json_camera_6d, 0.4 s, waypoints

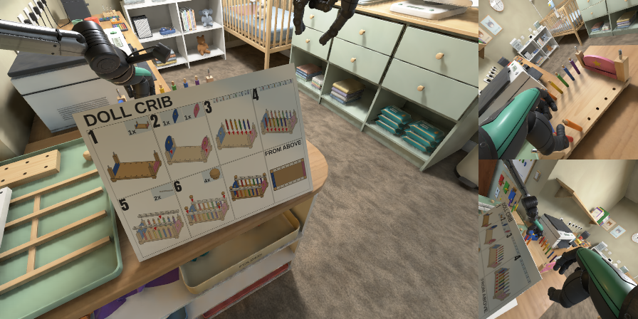R 140 -243 420, -23 59 78, -86 -50 12, 34, tips 15 22 124, 24 71 125, 6 71 125, -10 40 66, -21 39 60. L -231 -138 591, 5 67 74, 12 74 -67, 17, tips 17 -25 106, 17 -69 107, 7 -44 74, -10 -40 66, -22 -39 59. Base. Head 11 34. Camera 456, -4 -70 -71
{"right": {"position": [0.140, -0.243, 0.420], "rotation": [-0.455, 0.641, -0.618, -0.860, -0.496, 0.119], "gripper": 0.034, "thumb": [0.015, 0.022, 0.124], "index": [0.024, 0.071, 0.125], "middle": [0.006, 0.071, 0.125], "ring": [-0.010, 0.040, 0.066], "little": [-0.021, 0.039, 0.060]}, "left": {"position": [-0.231, -0.138, 0.591], "rotation": [0.991, -0.123, 0.047, 0.123, 0.735, -0.667], "gripper": 0.017, "thumb": [0.017, -0.025, 0.106], "index": [0.017, -0.069, 0.107], "middle": [0.007, -0.044, 0.074], "ring": [-0.010, -0.040, 0.066], "little": [-0.022, -0.039, 0.059]}, "base": [0.000, 0.000, 0.000], "head": [0.199, 0.599]}

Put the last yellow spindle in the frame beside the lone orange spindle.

{"right": {"position": [0.140, -0.243, 0.420], "rotation": [-0.455, 0.641, -0.618, -0.860, -0.496, 0.119], "gripper": 0.034, "thumb": [0.015, 0.022, 0.124], "index": [0.024, 0.071, 0.125], "middle": [0.006, 0.071, 0.125], "ring": [-0.010, 0.040, 0.066], "little": [-0.021, 0.039, 0.060]}, "left": {"position": [-0.305, -0.147, 0.553], "rotation": [0.957, -0.243, 0.156, 0.284, 0.700, -0.655], "gripper": 0.017, "thumb": [0.017, -0.024, 0.107], "index": [0.017, -0.069, 0.108], "middle": [0.007, -0.044, 0.074], "ring": [-0.010, -0.041, 0.066], "little": [-0.021, -0.039, 0.059]}, "base": [0.000, 0.000, 0.000], "head": [0.199, 0.599]}
